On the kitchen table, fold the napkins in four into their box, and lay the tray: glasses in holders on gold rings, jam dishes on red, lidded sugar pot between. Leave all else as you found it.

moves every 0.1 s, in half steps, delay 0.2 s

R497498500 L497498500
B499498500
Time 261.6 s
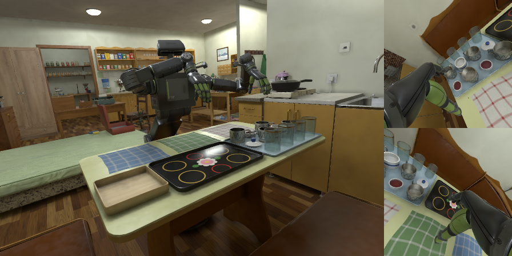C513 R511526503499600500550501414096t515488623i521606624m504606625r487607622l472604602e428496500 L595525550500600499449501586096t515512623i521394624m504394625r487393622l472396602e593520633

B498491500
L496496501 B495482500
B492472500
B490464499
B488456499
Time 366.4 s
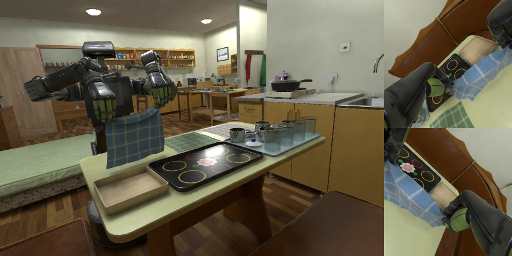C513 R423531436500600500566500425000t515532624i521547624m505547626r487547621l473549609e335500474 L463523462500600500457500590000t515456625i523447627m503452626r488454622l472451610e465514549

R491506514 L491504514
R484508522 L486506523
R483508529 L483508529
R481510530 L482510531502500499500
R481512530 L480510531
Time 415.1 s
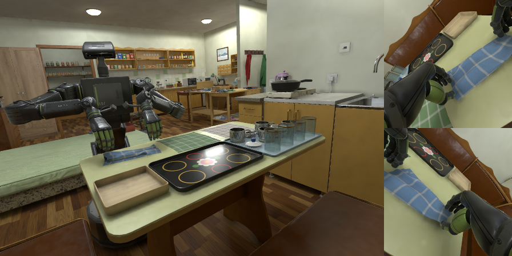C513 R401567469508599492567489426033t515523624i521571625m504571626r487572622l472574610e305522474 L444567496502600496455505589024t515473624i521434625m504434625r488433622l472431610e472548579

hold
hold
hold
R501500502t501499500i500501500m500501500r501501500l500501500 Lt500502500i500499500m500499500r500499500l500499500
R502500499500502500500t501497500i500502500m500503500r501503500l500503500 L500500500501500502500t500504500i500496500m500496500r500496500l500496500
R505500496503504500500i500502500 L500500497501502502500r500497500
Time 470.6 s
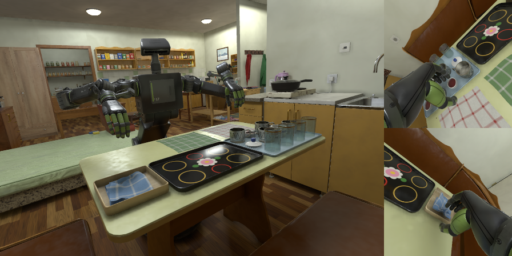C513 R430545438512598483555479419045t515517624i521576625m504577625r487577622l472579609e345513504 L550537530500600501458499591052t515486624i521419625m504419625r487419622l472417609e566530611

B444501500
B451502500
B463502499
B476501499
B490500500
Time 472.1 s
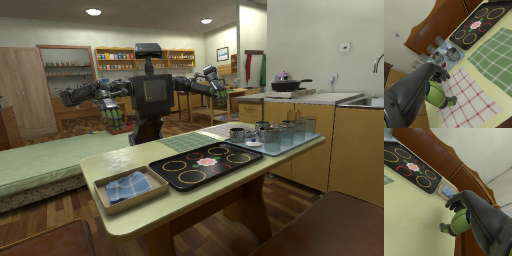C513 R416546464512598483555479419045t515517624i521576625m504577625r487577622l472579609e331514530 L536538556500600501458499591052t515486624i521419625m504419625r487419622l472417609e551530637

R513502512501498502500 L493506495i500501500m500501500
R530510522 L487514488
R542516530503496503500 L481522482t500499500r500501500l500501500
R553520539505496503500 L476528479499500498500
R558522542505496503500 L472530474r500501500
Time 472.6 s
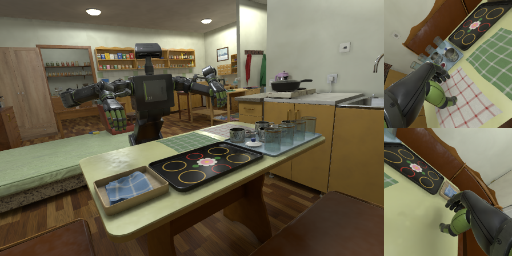C513 R421547467511598484556480420045t515517624i521576625m504577625r487577622l472579609e333514529 L534540554500600501458499591051t515486624i521420625m504420625r487419622l472417609e551531636

R562524544504496505500 L471532473i500501500m500501500
R564524545504494505500 L471534473497498500500r500501500l500501500
R564524545504494505500 L471532473t500495500i500503500m500502500
R564524545505496503500e551510476 L471532473t500499500i500501500m500501500r500501500l500501500
R562522544505496503500 L472532474t500496500i500502500m500502500r500501500
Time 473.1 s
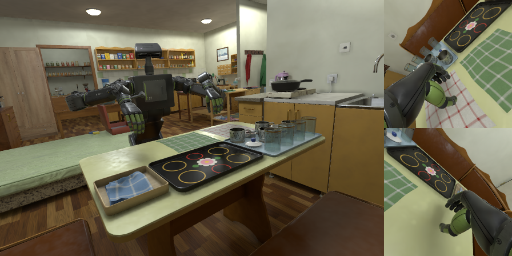C513 R438555480507599489561487422045t515517624i521576625m504577625r487577622l472579609e346520522 L526550545500600499457501590048t515484624i521422625m504421625r488421622l472419609e547538628

R562522544503494503500 L472532474t500501500i500501500m500501500r500501500l500501500
R561526545504494505500 L471532473499500498500r500501500
R562524547505496503500 L469532471t500501500r500501500l500501500
R562524544505496503500 L472534471497500500500
R561524542505494503500 L473534473t500499500r500501500l500501500
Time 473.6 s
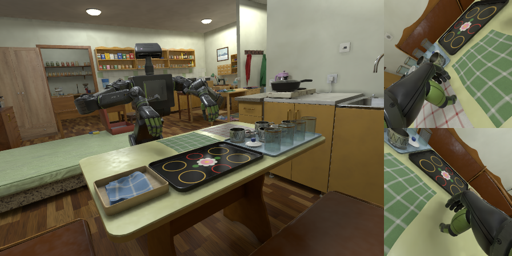C513 R455562492504600494565493424045t515517624i521576625m504577625r487577622l472579609e360524517 L518559537501600499457501590045t515483625i521423625m504423625r488422622l472420609e542543621

R554526538503496503500 L475534477m500501500
R545530533503496503500 L477536480
R528534523 L487538488499498498500
R515536514e515514502 L492538494
R507536508 L494536500
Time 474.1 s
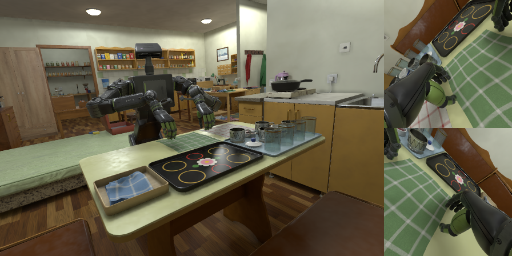C513 R468570501502600498568497426045t515517624i521576625m504577625r487577622l472579609e374529516 L513569531501600498457502590044t515483625i521423625m504424625r488423622l472421609e537548617

R501532502 L497532500
R498522501 L498522501
R498510501 L500510503
R500504503 L500504503
hold
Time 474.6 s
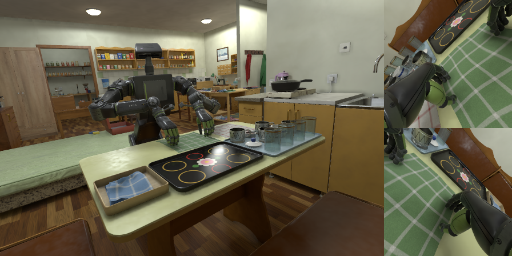C513 R469577501502600498568497426045t515517624i521576625m504577625r487577622l472579609e374532517 L512577530501600498456503590044t515483625i521423625m504424625r488423622l472421609e536551619

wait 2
R498500501 L498500501
R498506501 L500504500
R498510501 L500508500
R498512501 L500508503
L500510503
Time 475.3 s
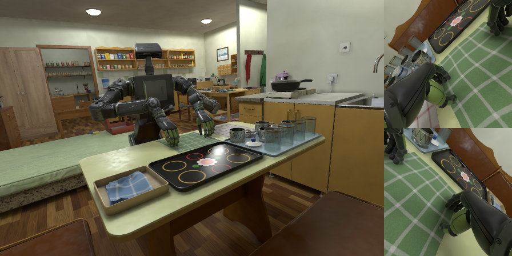C513 R469579502502600498568497426045t515517624i521576625m504577625r487577622l472579609e374533517 L512578530501600498456503590044t515483625i521423625m504424625r488423622l472421609e535552619

R499510498
R499508498 L500508500t500501500
Rt500501500 L501506502
R498506501
hold
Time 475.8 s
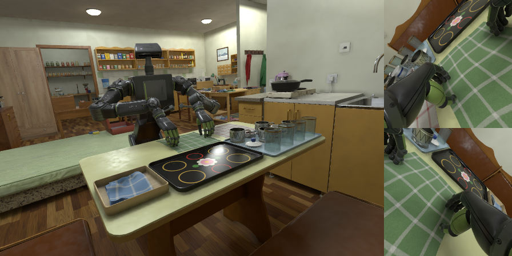C513 R469579502502600498568497426045t515516624i521576625m504577625r487577622l472579609e375533517 L512578530501600498456502590044t515482624i521423625m504424625r488423622l472421609e535552619

hold
Rt500501501
R497506500500500500500
hold
Lt500501501
R500508500501500502500t500501500 L501506502501500502500
R500506500503500503500 L500506500505500503500
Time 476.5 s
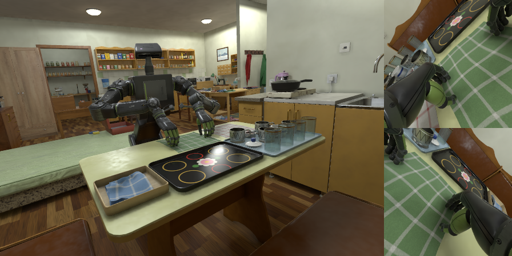C513 R469579502502600498568498426044t515517625i521576625m504577625r487577622l472579609e374533517 L512578530501600498456502590044t515483624i521423625m504424625r488423622l472421609e535552619

R500506500503500503500 L500506500507500502500
hold
L500504503
Lt500500499m500499500
Rt501501499 Lm499498500
hold
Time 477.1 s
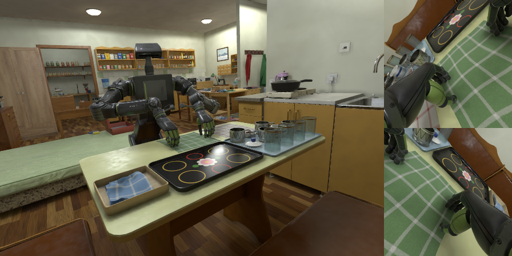C513 R469579502500600500568500427045t515517625i521576625m504577625r487577622l472579609e376532517 L512578530500600500456500590044t515483625i521424625m504424625r488423622l472421609e535552618

hold
Rt500501500 Lm500499501
Rt500501500
L500506503
R496506501 L500506503500500500500
Ri499501500
R498508501t500501501 L498506504i501499501
Rt500505500i500495500m500495500r500495500l500496500 Lt500495500i500505500m500504500r500505500l500506500
Rt500505500 Lm500505500
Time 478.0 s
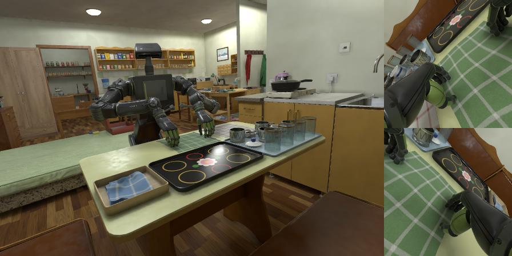C513 R469579502500600500568500427044t515517624i521576625m504577625r487577622l472579609e375532517 L512578530500600499456501590045t515483624i521424625m504424625r488423622l472421609e535552618

Rm500495500r500495500l500496500 L500508503i500506500r500505500l500506500
Rt500504500i500495500m500496500r500495500l500495500 Lt500496500i500505500m500505500r500505500l500505500
R496508501t500504500i500495500m500496500r500495500 Li500505500m500505500r500505500l500505500
Rt500499500i500495500m500495500r500495500l500495500 Lt500497500i500506500m500505500r500505500l500505500
Ri500495500m500496500r500495500l500495500 Lt500496500i500506500m500505500r500505500l500505500
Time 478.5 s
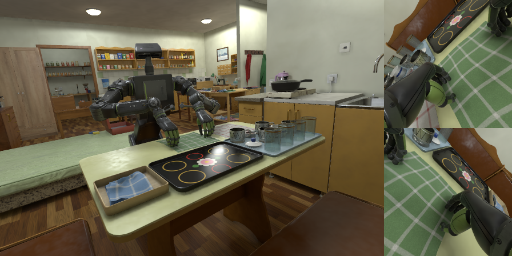C513 R469579502500600500568500427036t515520624i521571625m504570625r487570622l472573609e375532517 L512578530500600499456501590034t515478624i521429626m504430625r488430622l472429609e535552618

Rt500499500i500495500m500495500r500495500l500495500 Li500506500m500505500r500505500l500505500
Ri500494500m500495500r500495500l500494500 Lt500496500i500506500m500505500r500505500l500505500
Ri500494500m500495500r500495500l500494500 Lt500496500i500506500m500505500r500506500l500505500
Ri500493499m500495500r500495500l500494500 Lt500496500i500507499m500505500r500506500l500505500
Ri500493499m500495500r500495500l501494500 Lt500496500i500507499m500505500r500506500l500505500
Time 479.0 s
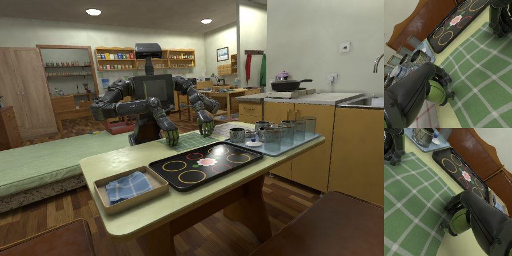C513 R469579501501600500568500427031t515519624i521566626m504564625r487563622l472566609e375532517 L512578530500600499456501590023t515473624i521434626m504437625r488437622l472436609e535552618

Ri500494499m500495500r500495500l501494500 Lt500496500i500507500m500505500r500506500l501505500
Ri499495500m500495500r500495500l500494500 Lt500495500m500505500r500506500l501505500
Ri499496500m500495500r500495500l500494500 Lt500495500i500506500m500505500r500506500l500505500
Ri500495500m500495500r500495500l500494500 Lt500495500i500507499m500505500r500506500l500505500
Ri500495500m500495500r500495500l500495500 Lt500495500i499507499m500505500l500505500
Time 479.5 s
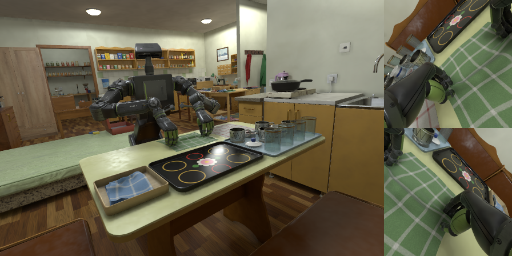C513 R469579502500600500568500427022t515520624i521557625m504556625r487555622l472556609e375532517 L512578530500600499456501590009t515468624i521442626m504444625r488447622l473444609e535552618

Ri500494500m500495500r500495500 Lt500495500i499507499m500505500r500503499
Ri500494499m500495500 Lt499494500i499502500m500505500
R496510501t500506500i500496499m500499500 Lt500496499i500504499m500501500
Rt501513498i499496498m500499499 L500508506t500488496i499508497m501504498
Rt501520497i499494498m500498499 Lt501481494i499512496m501506497
